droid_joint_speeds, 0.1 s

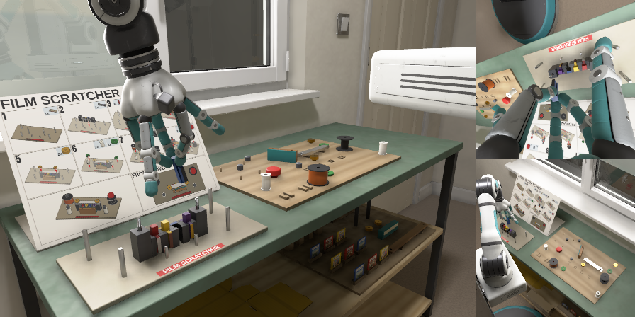R joints -69 46 87 -10 60 38, 297 502 929, 6 -25 -97, 80 59 -10, 8, tips 0 -9 147, 95 -31 143, 7 10 147, -8 11 146, -100 -33 140. Torso joints 734. Base. Camera -280 626 1103, 88 -37 -29, -39 -92 -2

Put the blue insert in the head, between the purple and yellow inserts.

[-0.06, 0.28, -0.15, 0.00, -0.12, 0.07, 1.00, 0.000, 0.000, 0.000, 0.000, 0.000, 0.000, 0.000, 0.000, 0.000, 0.000, 0.000, 0.000, 0.000, 0.000, 0.000, 0.000, 0.000, 0.000, 0.00]
